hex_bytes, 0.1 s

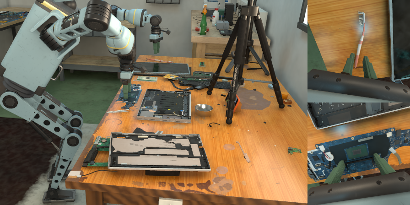R -118 584 1462, 0 100 0, -9 0 -100, 80. L 34 530 2102, 6 100 -2, -47 1 -88, 24. Base. Camera 597, 1 40 92, 100 -3 0

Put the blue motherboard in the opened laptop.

80080080080080080045D800800800800800800C7D800800800
